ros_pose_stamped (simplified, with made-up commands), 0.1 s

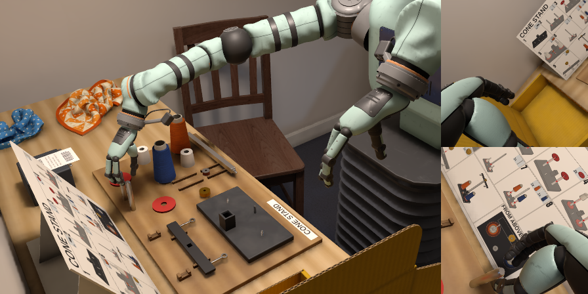R 714 -230 112, 0 1 -100, 91 41 1, 26, tips 13 19 104, 20 57 105, 5 59 105. L 500 269 359, 0 0 -100, -100 0 0, 81, tips 13 10 103, 18 -89 104, 3 -90 105. Base. Camera 892 671 747, -36 -76 -54, -88 46 -6
right_pose: {position: {x: 0.7137, y: -0.2298, z: 0.1123}, orientation: {x: -0.542, y: -0.840, z: -0.004, w: 0.001}}
right_gripper: {position: 0.0262}
right_thumb: {thumb_x: 0.0129, thumb_y: 0.0190, thumb_z: 0.1045}
right_index: {index_x: 0.0197, index_y: 0.0572, index_z: 0.1054}
right_middle: {middle_x: 0.0054, middle_y: 0.0585, middle_z: 0.1053}
left_pose: {position: {x: 0.4997, y: 0.2692, z: 0.3594}, orientation: {x: 0.707, y: -0.707, z: -0.001, w: 0.000}}
left_gripper: {position: 0.0806}
left_thumb: {thumb_x: 0.0127, thumb_y: 0.0103, thumb_z: 0.1033}
left_index: {index_x: 0.0178, index_y: -0.0890, index_z: 0.1043}
left_middle: {middle_x: 0.0034, middle_y: -0.0895, middle_z: 0.1052}
base: {forward: 0.0000, left: 0.0000, turn_left: 0.000}

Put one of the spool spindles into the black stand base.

right_pose: {position: {x: 0.7135, y: -0.2301, z: 0.0924}, orientation: {x: -0.542, y: -0.840, z: 0.002, w: -0.001}}
right_gripper: {position: 0.0199}
right_thumb: {thumb_x: 0.0129, thumb_y: 0.0230, thumb_z: 0.1045}
right_index: {index_x: 0.0197, index_y: 0.0553, index_z: 0.1051}
right_middle: {middle_x: 0.0054, middle_y: 0.0545, middle_z: 0.1053}
left_pose: {position: {x: 0.4998, y: 0.2690, z: 0.3595}, orientation: {x: 0.707, y: -0.707, z: -0.001, w: 0.000}}
base: {forward: 0.0000, left: 0.0001, turn_left: 0.000}
